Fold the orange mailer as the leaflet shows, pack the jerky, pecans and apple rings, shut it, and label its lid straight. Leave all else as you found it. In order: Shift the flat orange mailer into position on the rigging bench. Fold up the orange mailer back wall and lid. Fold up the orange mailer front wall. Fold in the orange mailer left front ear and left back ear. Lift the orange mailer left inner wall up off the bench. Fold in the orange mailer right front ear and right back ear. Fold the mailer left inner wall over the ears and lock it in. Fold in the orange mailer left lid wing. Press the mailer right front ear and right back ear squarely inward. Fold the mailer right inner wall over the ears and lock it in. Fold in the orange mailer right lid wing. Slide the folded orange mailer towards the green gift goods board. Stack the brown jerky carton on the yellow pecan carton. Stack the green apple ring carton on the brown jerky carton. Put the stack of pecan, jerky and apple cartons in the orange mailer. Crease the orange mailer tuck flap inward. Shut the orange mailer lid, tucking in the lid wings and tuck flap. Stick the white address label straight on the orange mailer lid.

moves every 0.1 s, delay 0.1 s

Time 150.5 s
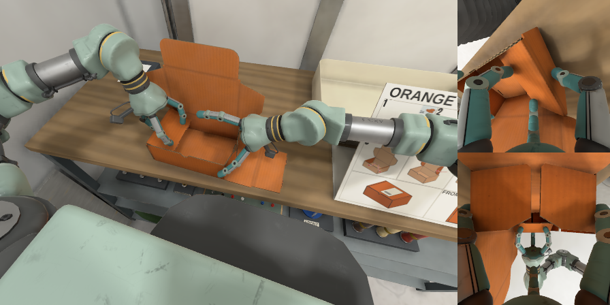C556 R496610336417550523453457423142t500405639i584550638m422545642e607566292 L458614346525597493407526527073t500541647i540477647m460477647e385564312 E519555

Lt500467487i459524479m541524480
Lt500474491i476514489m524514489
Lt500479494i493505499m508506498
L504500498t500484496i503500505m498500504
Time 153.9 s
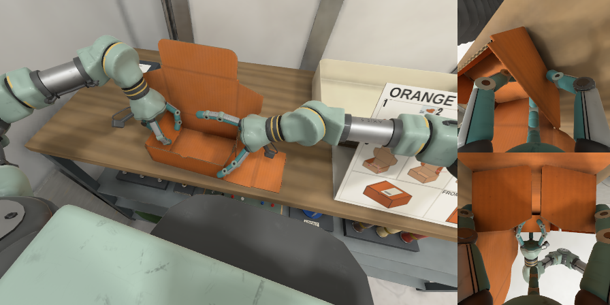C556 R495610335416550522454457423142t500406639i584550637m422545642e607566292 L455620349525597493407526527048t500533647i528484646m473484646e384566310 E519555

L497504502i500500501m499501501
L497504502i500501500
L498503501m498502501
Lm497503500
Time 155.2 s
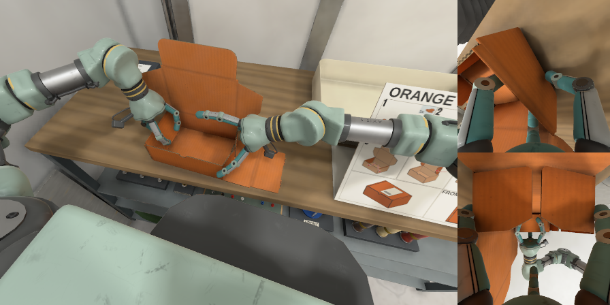C556 R495610336416550522454457423142t500407640i583550638m422545642e606566292 L454622350525596493408526528047t500529646i529482646m473482647e384567310 E519555

Lt500496500
L499501499t500495500m503505500
L499501499500499501500t500496500i500501500m504506499
L499502500t500498500
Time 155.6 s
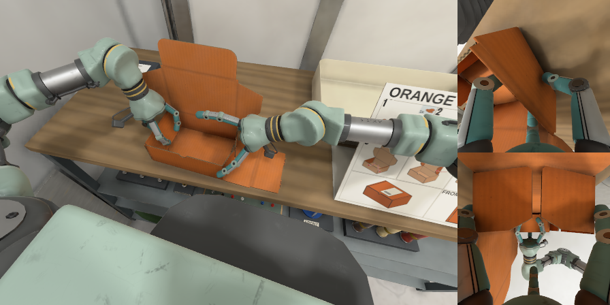C556 R495610335416550522454457423142t500407640i583550638m422545642e606566292 L454622351525597493408526528043t500523647i530482647m475482647e384567310 E519555

Lt500501500
L499502499500500501500i500501500
L499502499
L499502499500500502500m503506500
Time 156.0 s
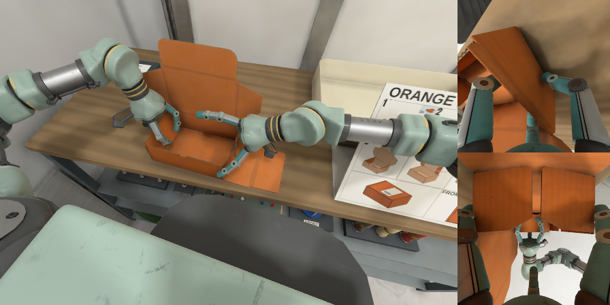C556 R495610335416550522454457423142t500407640i583550638m422545642e606566292 L454623351525597493407526528043t500524647i530481647m476482647e385567310 E519555

Lt500496499i496504499m503506499
L499501500t500487495i484511494m515513493
Lt500479490i473517488m525519485
Lt500477488i472518485m529521482
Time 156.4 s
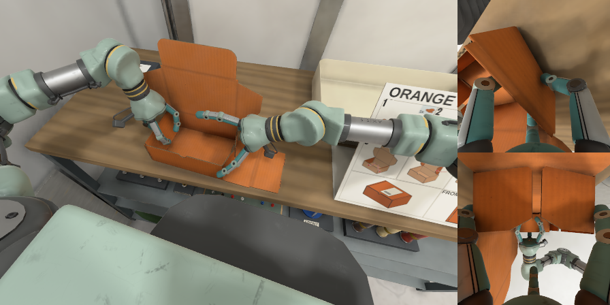C556 R495610335416550522454457423142t500407640i583550638m422545642e606566292 L453623351523597493407524528034t500520646i524484645m480483646e385567311 E519555

Lt500476487i479516488
Lt500476488i488514493m515517490
Lt500477487i492513494m510516492
Lt500478488i492514494m510517492
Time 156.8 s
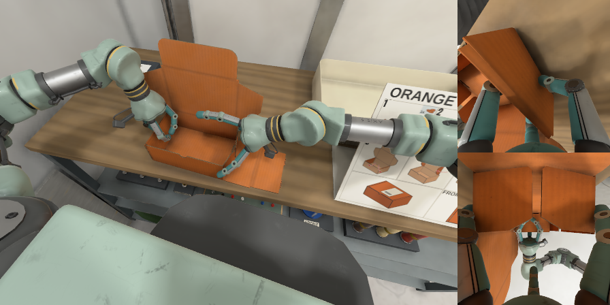C556 R495610335416550522454457423142t500407640i583550638m422545642e607566292 L453624351523597493407524527015t500516644i512489642m492489642e385567311 E519555

hold
Lt500478487i492514493m510517490
hold
Li493514493m509517490
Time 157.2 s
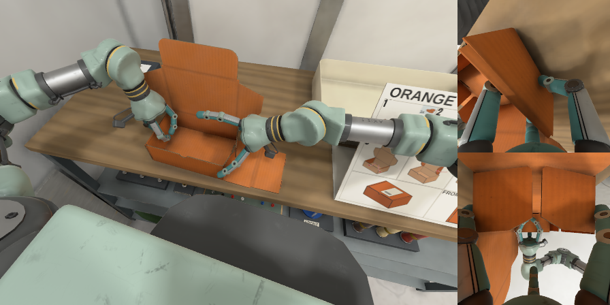C556 R495610335416550522454457423142t500407640i583550638m422545642e607566292 L453624351523597493407524527014t500516644i512490642m492490642e385567311 E519555

hold
hold
Lt500479488i494515493m508517491
Lt500474484i492516492m510519489
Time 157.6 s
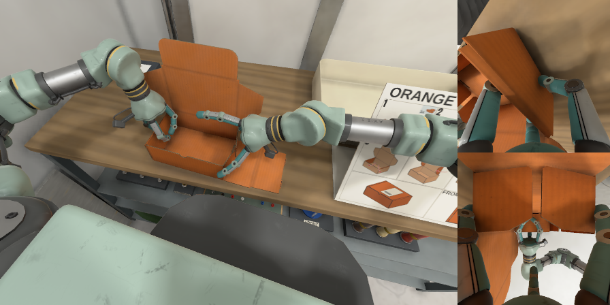C556 R495610335416550522454457423142t500407640i584550638m422545642e607566292 L453624351523597493407524527013t500516644i512490642m492490642e385567311 E519555

Lt500474483i491516491
Lt500475484i492516491
Lt500476486m510519489
Lt500476485i493516492
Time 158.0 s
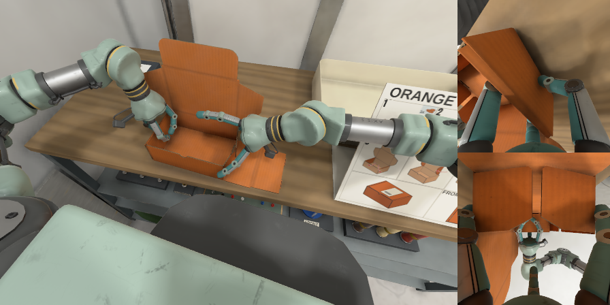C556 R495610335416550522453457423142t500407640i584550638m422545642e607566292 L453624351522597493407524527012t500516644i512491642m492491642e385567311 E519555

hold
hold
Lt500473482i492517491m510519488
Lt500472481i491518490m511520487
hold
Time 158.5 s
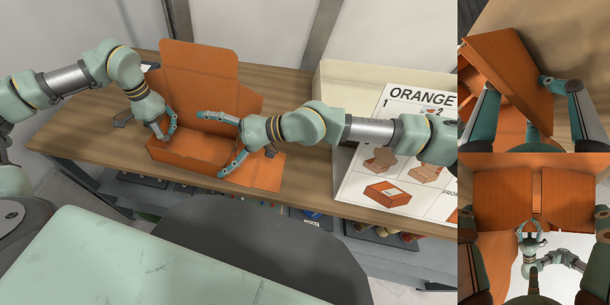C556 R495610335416550522454457423142t500407640i584550638m422545642e607566292 L453624351522597493407524527012t500516644i512492642m492492642e385567311 E519555

Lt500473482m511520487
Li492517491
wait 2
Rt500501501i498498501 Lt499477486i499515495m504518492
Rt500501500i500500501 Lt499480488i503513497m501515495
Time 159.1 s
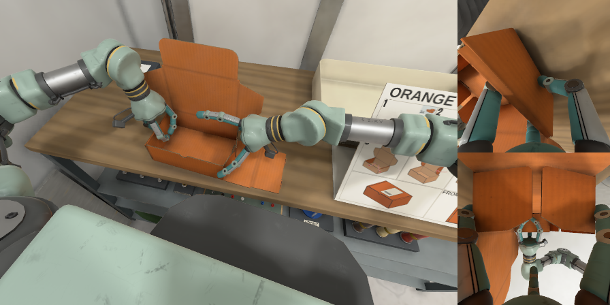C556 R495610335416550522453457423142t500406640i584551637m422545642e607566292 L453624351522597493407524527012t500515644i513493642m491493642e385567311 E519555

Rt500499499i501501499m499501499 Lt499482490i504510499m499513497
Rt500497498i502501498m497502498 Lt499484492i505509500m498512498
Rt500496497i503501497m496502497 Lt499485492i506508500m497511498
Rt500492494i506502495m490506492 Lt499485493i506507500m497510499
Rt500489490i509503493m486508489 Lt499486493
Rt500491493i506502495 Lt499486493i506506500m496509499
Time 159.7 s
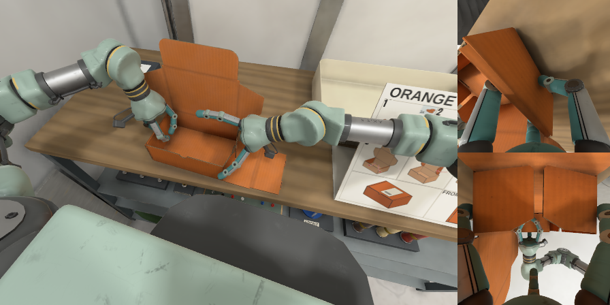C556 R495610335416550522454457423142t500402636i588553634m418547639e607566292 L453624351523597493407524527014t500516644i514492643m490492643e385567311 E519555

Ri503501498m494504495 Lt499487493
Lt499487493
Li505505500m496509499
R501499498 Lt499487494
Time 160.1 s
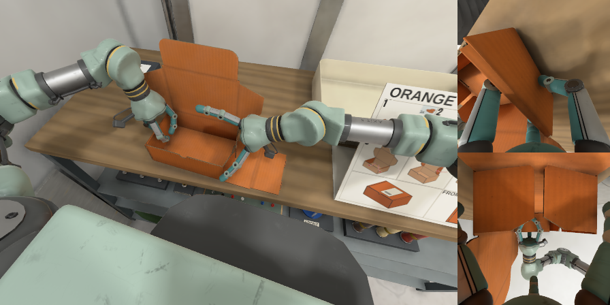C556 R495610335416550522454457423142t500393629i593554630m407554630e607566292 L453624351523597493407524527015t500516644i516492643m490492643e385567311 E519555

Lm496508499
R502499497
hold
hold
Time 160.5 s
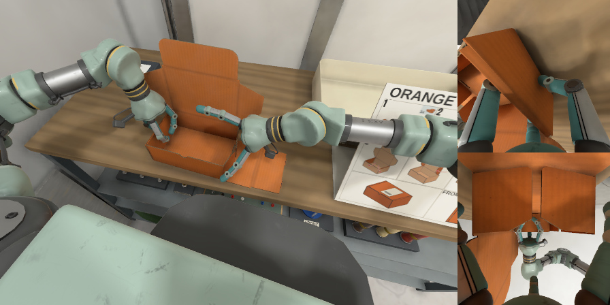C556 R496610335416550522454457423142t500393629i593554630m407554630e607566292 L453624351523597493407524527016t500516645i517492643m490491643e385567311 E519555

R503499497500500499500
R507500496500501497500
R510501495499502496500
R511501493499503495500
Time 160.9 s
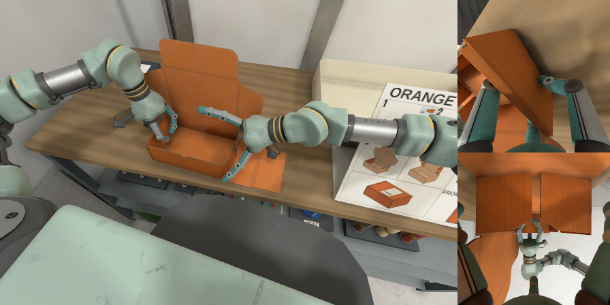C556 R497610335418552523452458423142t500393629i593554630m407554630e608565291 L453624351523597493407524527016t500516645i517492643m490491643e385567311 E519555

R512501493498503495500
R512501493498503495500
R510501495499502496500
hold
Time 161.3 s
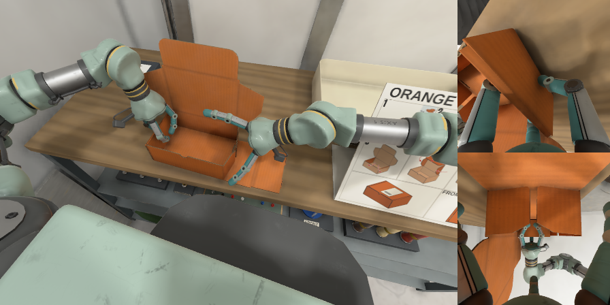C556 R502611333422558524447459426142t500393629i593554630m407554630e610562290 L453624351523597493407524527016t500516645i517491643m490491643e385567311 E519555

R501499498500500499500
hold
hold
hold
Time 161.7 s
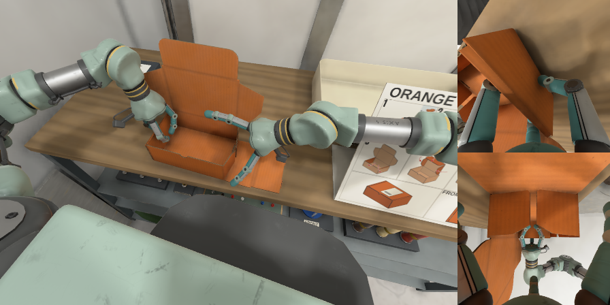C556 R503612333423559524446460426142t500393629i593554630m407554630e611562290 L453624351523597493407524527016t500516645i517491643m490491643e385567311 E519555

hold
hold
R500499497
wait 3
R504494497499500497500t500503502i496497503m504498503e500487502
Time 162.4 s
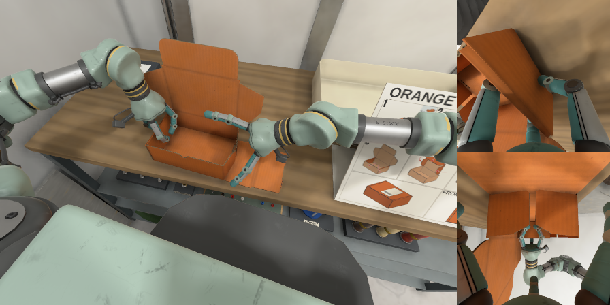C556 R502612333423559525446460426142t500393629i593554630m407554630e611562290 L453624351523597493407524527016t500516645i517491643m490491643e385567311 E519555

R507489496498500495500t500504503i495497503m505497503e499480503
R508484495498500493500t500504503i495497503e499475503
R508485495498500493500t500506505i495497504m504497503e500475502
R507485496498500493500i495497504m504497504
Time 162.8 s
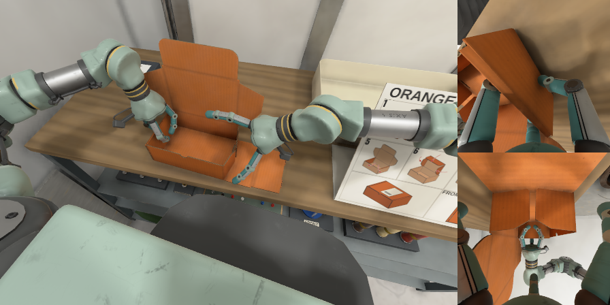C556 R504609332426563523444461427142t500396631i588551634m412551633e611556290 L453624351523597493407524527016t500516645i517491643m490491643e385567311 E519555

R505486496498500493500t500505504m504497504
R503485497498500493500t500505504i495497504m503498502
R501485498498500493500t500505504i496497504m507496505
R499486499498500493500t500505503i496497503 Lt500487493i503506499m495508500
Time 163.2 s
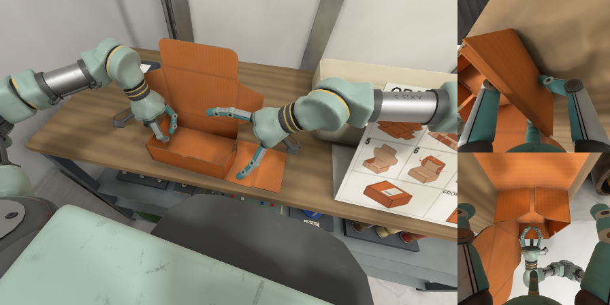C556 R507604331432570522440465428142t500402637i583548638m416548637e610547291 L453623351523597493407524527016t500516645i517491643m490491643e385567311 E519555

R497486500498500493500t500505503i495497503
R497486500498500493500t500505503i495497503m504498503
R497486500498500494500m504498503 Lt500491496i494502497m505505496
R496487499498500494500t500503502i498499502m504498503
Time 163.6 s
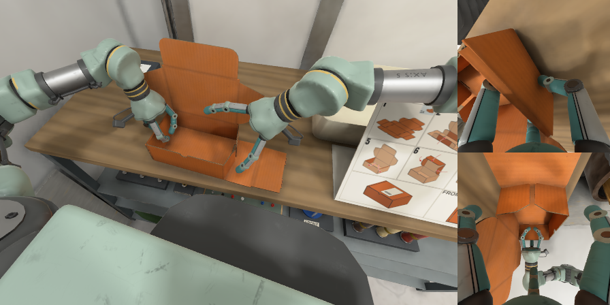C556 R506599331439577520437468429142t500409641i578545642m422545641e606539293 L453623351523597493407524527016t500516645i517491643m489491643e385567311 E519555

R495488499498501495500t500503502i498499502m504498503
R494489499498502495500t500503502i498499502m504498503 Lt500489496i494505497m505508496
R494490499498502496500t500504502i496498502m505497502
R493492498498503497500t500504503i496498503m506497502
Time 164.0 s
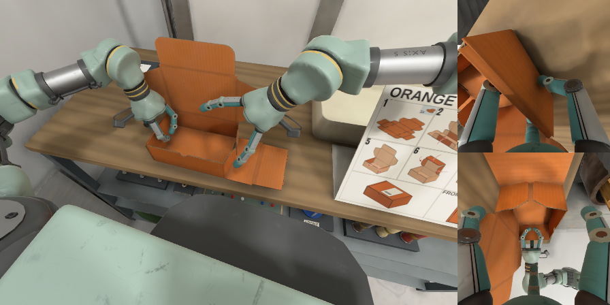C556 R504595332445581518434471431142t500412643i575543644m426543645e601532295 L453623351523597493407524527014t500515645i514490642m491490642e385567311 E519555

R492494498498503499500i496498502m505497501
R491495498498504500500t500504502i496498501m505497500
R490496498498504501500t500505501i495497501
R489497498498505502500t500505500i495497500m504498499
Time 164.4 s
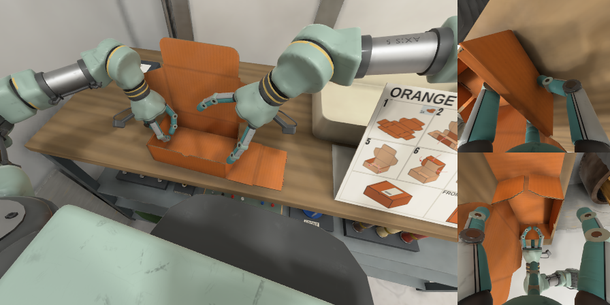C556 R501593331448583518431471434142t500417646i570541646m433539647e597529296 L453623351523597493407524527014t500514645i514489642m491490643e385567311 E519555

R489499498498506502500t500505500i496497500m504498500
R488500497498506503500t500504500i496498500m504497500e490500505
R488500497498506503500t500504500i496498500m505497500e489500505
R488499497498506503500t500504500i496498500m505497500 Lm506508496
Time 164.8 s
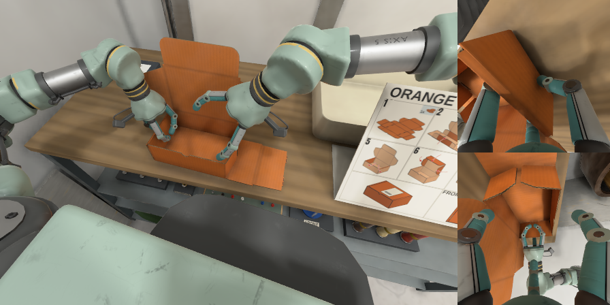C556 R497593331447583519427467440132t500424647i564537647m438536646e594529298 L453623351523597493407524527014t500514645i514489642m491490643e385567311 E519555

R488500497498507503500t500504500i496498500m505497500
R488500497498507503500t500504500i496498500m505497500
R487500497498506503500t500504500i496498500m505497500
R487499497498506503500t500504500i496498500m505497500
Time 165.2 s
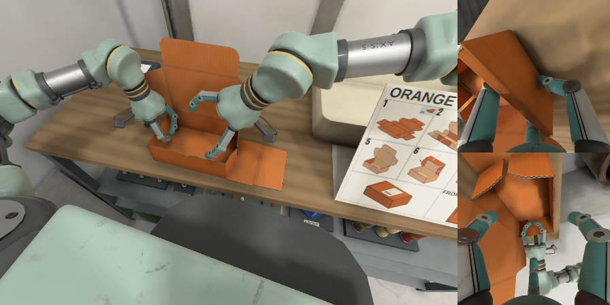C556 R492593331446581522423463448120t500429647i559534647m444532646e590529300 L453624351523597493407524527014t500514645i514489643m491490643e385567311 E519555

R488499498498506503500t500504500i496498500m505497500
R488500498498506503500t500504500i496498500m505497500
R488500497498506503500t500504500i496498500m505497500
R488500497499507503500t500504500i496497500m505497500
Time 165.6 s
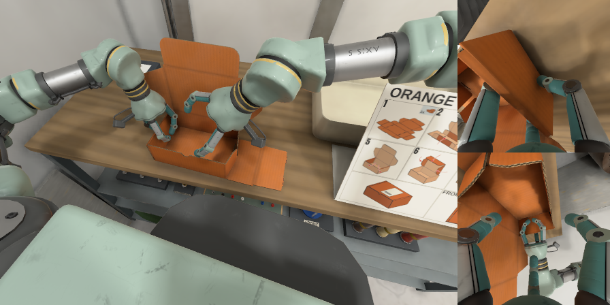C556 R487594330444580523421458455108t500434647i555532647m450529646e587531301 L454624351523597493407524527014t500514645i514489643m491490643e385567311 E519555

R488500497499507503500t500504500i496497500m505497500
R487500497498506503500t500504500i496497500m505497500
R487499497498506503500t500505500i496498500m505497500
R488499498498506503500t500505500i496498500m505497500e493514505
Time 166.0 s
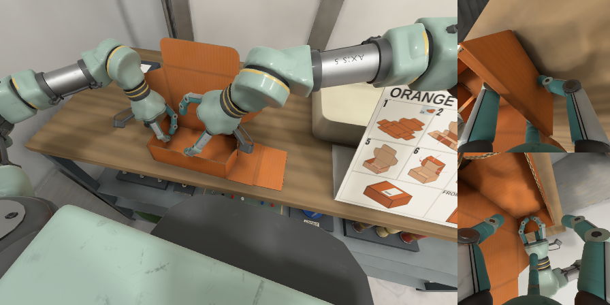C556 R482594330444578526419454463097t500439647i550529647m456525646e583533303 L454624351523597493407524527014t500514645i514489643m491490643e385567311 E519555

R488500497498506503500t500505500i496498500m504498500e491520506
R488501497498506503500t500504500i496498500m504498500e493519505
R488500497498507503500t500504500i496498500m504498500e491517505 Le500498501
R488500497498507503500t500504500i496497500m504498500e489518505
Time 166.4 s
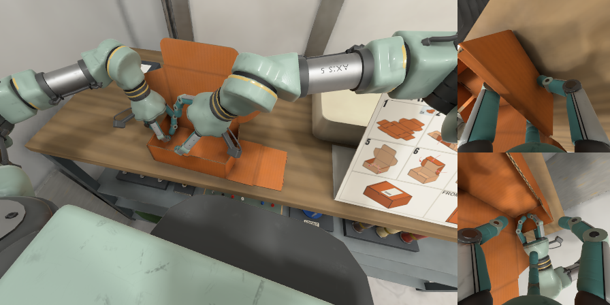C556 R477595330443577529418450472084t500446647i545526647m461522646e579539305 L454623351523597493407524527014t500514645i514489643m491490643e385567311 E519555

R487499497498506503500t500504500i496497500m504498500e491516504 L500498499
R488500498499506503500t500505500i496497500m504498500e489519504
R488501498499506503500t500505500i496498500m504498500e488522504
R487498498499507503500t500505500i496498500m504497500e488523504
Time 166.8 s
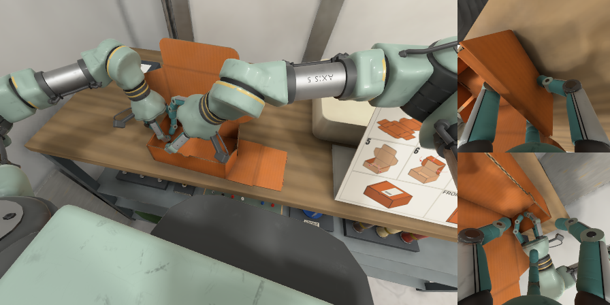C556 R473595329442576531418447479075t500450647i541523647m465520646e576544306 L454623351523597493407524527014t500514645i514489642m491490643e385566311 E519555

R488499497498507503500t500505500i495498500m504497500e487529503
R488502497498506503500t500505500i496498500m504498500e486532502 Le501505501
R489499498498506503500t500505500i496497500m504498500e486528501
R492497499t500505500i496497500m504498500e491518500
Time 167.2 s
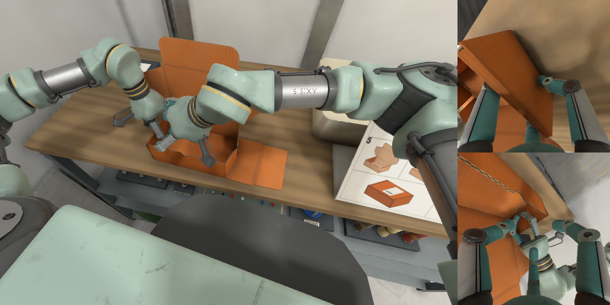C556 R468594329442574534419443487064t500457647i536521647m470517646e572553308 L454622351523597493407524527013t500514645i514489642m491490643e385566311 E519555

Rt500505500i495497500m504498500e494510500
R500499498t500505500i495498500m504498500
Rt500505500i495498500m504498500
Rt500505500i495497500m504498500
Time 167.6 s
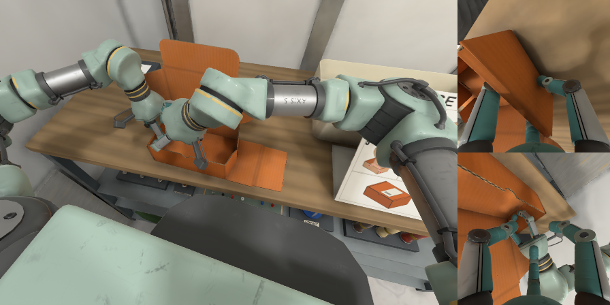C556 R466595329443574535419442491052t500463647i531518647m474515646e569559308 L454624351523597493407524527013t500514645i514489642m491490643e386566311 E519555

Rt500505500i495497500m504498500
Rt500505500i495497500m504498500
R501498499t500506500i495497500m504497500
Rt500505500i495497500m504497500
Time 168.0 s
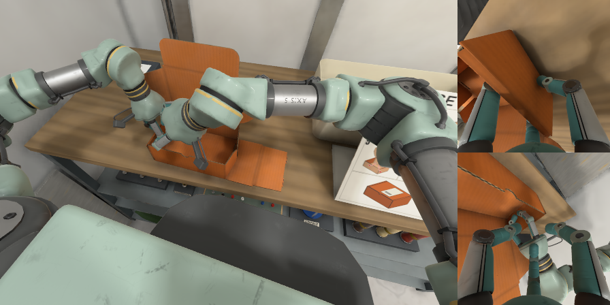C556 R466595329442574535419442490040t500469647i525515647m479513646e569558307 L454624351523597493407524527013t500514645i514489642m491490643e386566311 E519555

Rt500505500i495497500m504497500
R501499499t500505500i495497500m504498500
Rt500505500i495497500m504498500
Rt500505500i495497500m504498500
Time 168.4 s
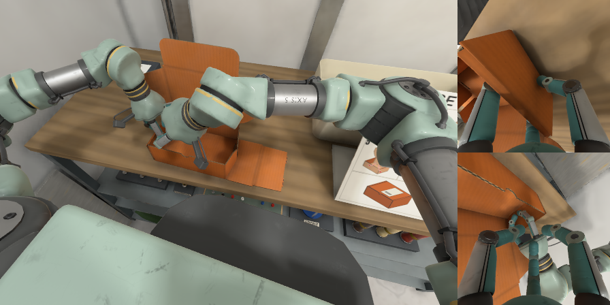C556 R466595329442574536419442490028t500476647i520512647m484509646e570558307 L454624351523597493407524527013t500514645i514489642m491490643e386566311 E519555

Rt500505500i495497500m504498500
Rt500505500i495497500m504497500
Rt500505500i495497500m504497500
Rt500505500i495497500m504497500
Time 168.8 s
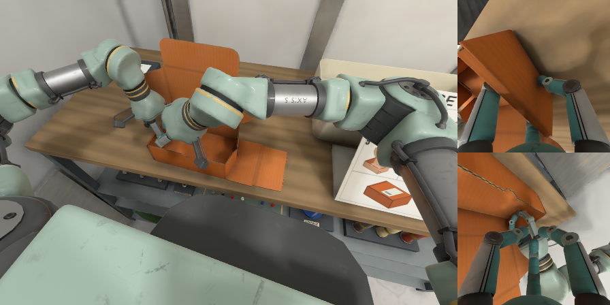C556 R466595329442574535419442490016t500482647i514508647m488507647e570558307 L454624351523597493407524527013t500514645i514489642m491490643e386566311 E519555

Rt500505500i495497500m505498500
Rt500505500i495497500m505498500
Rt500505500i494497500m505497500
R495500500t500506500i495497500
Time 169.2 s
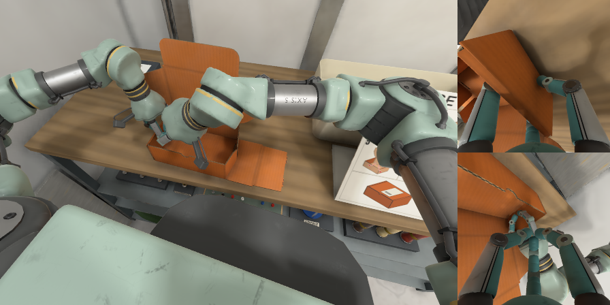C556 R466595329442574535419442490004t500488647i508505647m493504647e570558307 L454624351523597493407524527013t500514645i514489642m491490643e386566311 E519555

R483504504t500506500i496498499e482518500
R473508507500499501500t500504498i493496496m507496496e473522500
R469511509t500505497m507496496
R472511508500499500500
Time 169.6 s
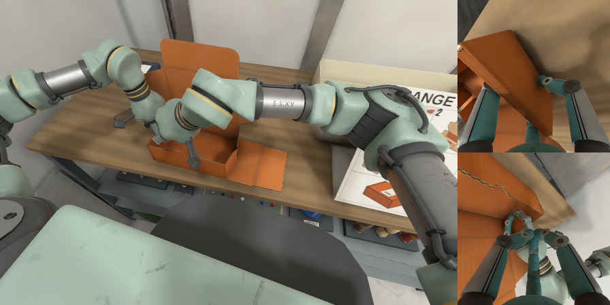C556 R460598331442574535420441490000t500492648i507504648m494504648e564563308 L453624351523597493407524527013t500514645i514489642m491490643e385566311 E519555

R478510506i493496496m507496496
R483509504t500505498
R485509503
R489507502
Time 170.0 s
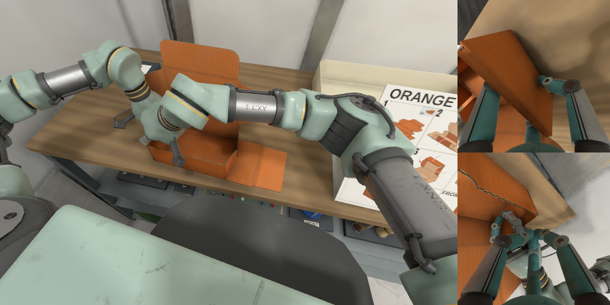C556 R451603334442574534420441490000t500492647i506503648m494503648e554567307 L454624351523597493407524527013t500514645i514489642m491490643e386566311 E519555

R494504501
hold
hold
R501498498
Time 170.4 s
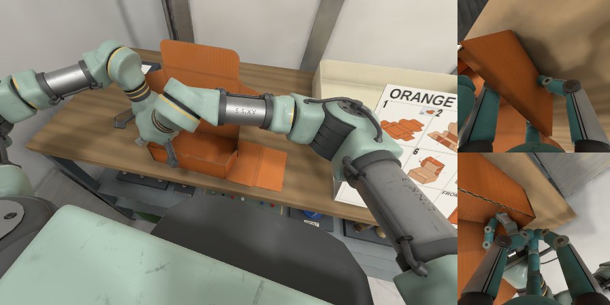C556 R448605335442574534420441490000t500492647i506503648m494503648e552568307 L454624351523597493407524527013t500514645i514489642m491490643e386566311 E519555

Rm506496496
Ri494496496
hold
R500500499 Lt500484491i487510492m513512490
R501504499 Lt500475484i477516483m523518480
R501508499 Li477516482m523518479
R501508499 Lt500474484i480516484m522519480
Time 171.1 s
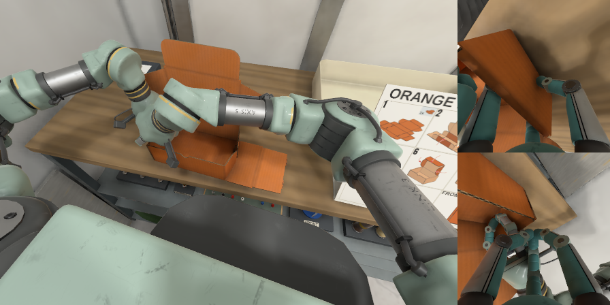C556 R448605335442574534420441490000t500492647i506503648m494503647e552569307 L454624351523597493407524527007t500512644i509491641m494491641e386566311 E519555

R501507499t500504497 Li482514486m520518482
R501506498m506497496 Lm519518483
R501507498
R501506498
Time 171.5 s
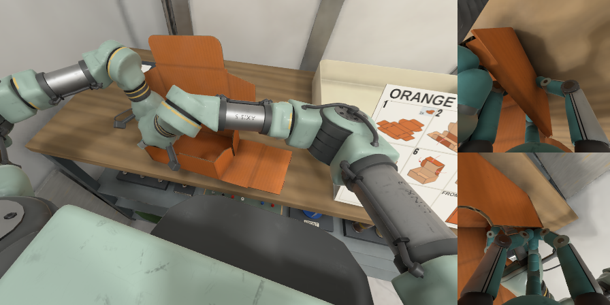C556 R448609335442574534420441490000t500492647i506503648m494503647e552571306 L454624351523597493407524527004t500511644i508492640m496492641e386566311 E519555

R502506499
R502506498 Lt500474482
R502507498i495496497m505497497
R502508498i496495497
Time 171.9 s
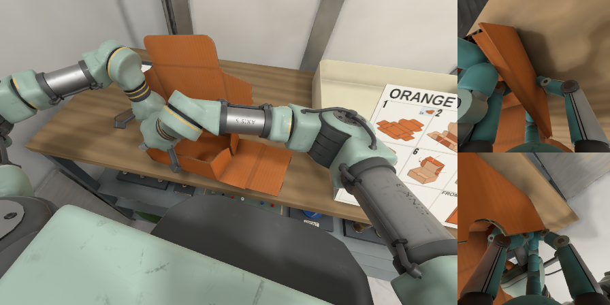C556 R448611335441573535420441489000t500492646i505504647m493503647e553573306 L454624351523597493407524528004t500511645i508493640m497492641e386567311 E519555

R502509499
Lm518519482
Ri500493498m506497497
hold
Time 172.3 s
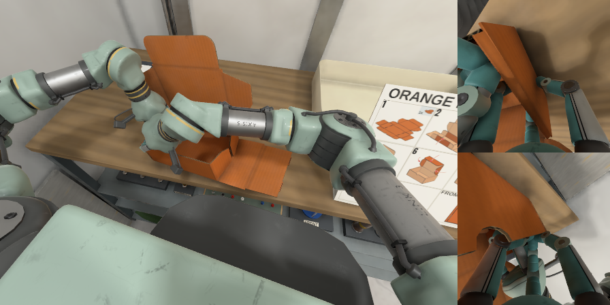C556 R449612335441573534420440489000t500493646i502507646m491503648e553575306 L453624351523597493407524527004t500511644i508493640m497492641e385567311 E519555

hold
R500501499 Lt500476484i484512488m515518485
R500496499t500504499i502492499m506497497e499494502 Lt500481489i490509494m509515491
R499491499m505497497e498490503 Lt500484491i494506496m504513494
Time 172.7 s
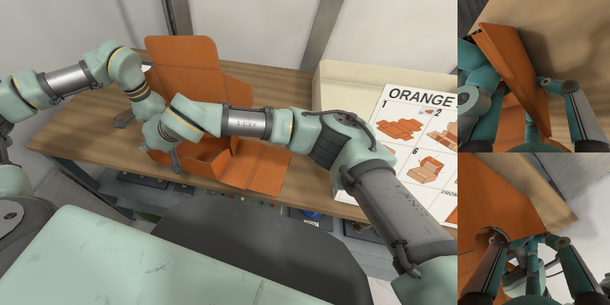C556 R449611335441573534420441490000t500493646i502507646m491503647e553574306 L454624351523597493407524527004t500511645i508493640m497492641e386567311 E519555

R499487499i501494498 Lt500486493i497504498m501512496
R499484499 Lt500488493i499503499m500511497
R500484499 Lt500489494i501503500m499510498
R500484499t500504498 Li502503500m499510498
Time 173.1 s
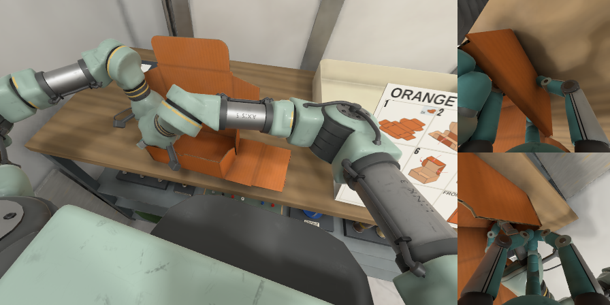C556 R449607335442574534420441490000t500492647i505504646m492502647e553570307 L454624351523597493407524527007t500512645i508491641m494492642e386566311 E519555

R500485499m504497497 Lt500490495i503503500m498509498
R500490498 Lt500492497i502503500m501506498
R500495498 Lt500493497
Lm501506498
